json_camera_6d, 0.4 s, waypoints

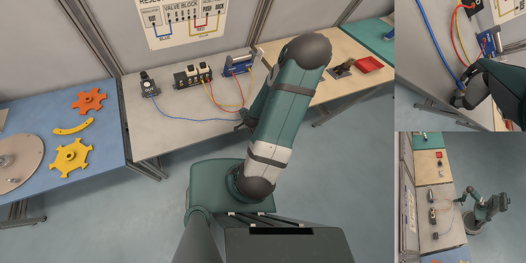R 304 -77 895, 36 36 86, -15 -89 43, 14, tips 17 26 106, 17 67 107, 6 43 74. Base. Head 0 64. Camera 1628, 0 -44 -90
{"arm": {"position": [0.304, -0.077, 0.895], "rotation": [-0.921, 0.285, 0.267, -0.150, -0.889, 0.433], "gripper": 0.014, "thumb": [0.017, 0.026, 0.106], "index": [0.017, 0.067, 0.107], "middle": [0.006, 0.043, 0.074]}, "base": [0.000, 0.000, 0.000], "head": [0.003, 1.117]}

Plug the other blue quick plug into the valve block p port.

{"arm": {"position": [0.304, -0.076, 0.895], "rotation": [-0.919, 0.279, 0.278, -0.137, -0.889, 0.437], "gripper": 0.005, "thumb": [0.017, 0.031, 0.106], "index": [0.018, 0.060, 0.108], "middle": [0.006, 0.043, 0.074]}, "base": [0.000, 0.000, 0.000], "head": [0.002, 1.116]}
